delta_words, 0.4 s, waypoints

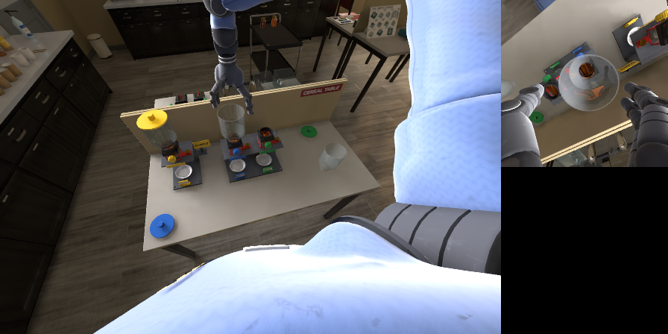R -80 459 628, 0 100 2, -94 -1 35, 141, tips 0 -84 177, 15 79 178, -15 79 178. Base. Head -15 56. Camera 931, 0 83 56, 100 0 0

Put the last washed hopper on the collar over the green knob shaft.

R right 157 up 5 away 7 tipaway 0 open 9t500497500i500506500m500507500 B500500500
